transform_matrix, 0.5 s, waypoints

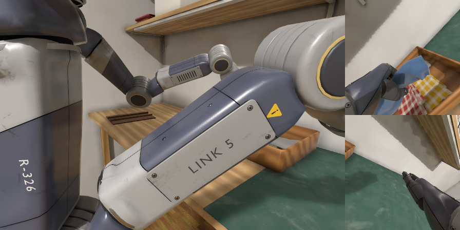R 493 -332 923, 37 -9 -92, 89 -23 38, 28, tips 55 104 74, 27 144 97, 4 150 106, -17 145 98, -40 123 85. L 651 86 902, 17 10 -98, -98 -5 -18, 6, tips 15 -35 125, 21 -57 126, 4 -56 125, -13 -51 122, -27 -52 110. Base. Camera 144 -404 1070, 38 89 -27, 92 -39 1
right matrix: 0.251 0.895 0.369 0.493 0.968 -0.233 -0.093 -0.332 0.003 0.381 -0.925 0.923; gripper: 0.028; thumb: 0.055 0.104 0.074; index: 0.027 0.144 0.097; middle: 0.004 0.150 0.106; ring: -0.017 0.145 0.098; little: -0.040 0.123 0.085
left matrix: 0.071 -0.982 0.173 0.651 -0.994 -0.055 0.096 0.086 -0.085 -0.179 -0.980 0.902; gripper: 0.006; thumb: 0.015 -0.035 0.125; index: 0.021 -0.057 0.126; middle: 0.004 -0.056 0.125; ring: -0.013 -0.051 0.122; little: -0.027 -0.052 0.110
base: 0.000 0.000 0.000

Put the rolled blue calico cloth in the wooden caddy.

right matrix: 0.251 0.895 0.370 0.492 0.968 -0.233 -0.094 -0.331 0.002 0.381 -0.924 0.924; thumb: 0.056 0.104 0.074; middle: 0.004 0.153 0.102; little: -0.040 0.124 0.085
left matrix: 0.071 -0.982 0.174 0.650 -0.994 -0.055 0.096 0.087 -0.084 -0.180 -0.980 0.903; gripper: 0.000; thumb: 0.015 -0.039 0.124; index: 0.020 -0.055 0.126; middle: 0.004 -0.055 0.125; ring: -0.013 -0.050 0.122; little: -0.027 -0.053 0.110
base: 0.004 -0.004 -0.004
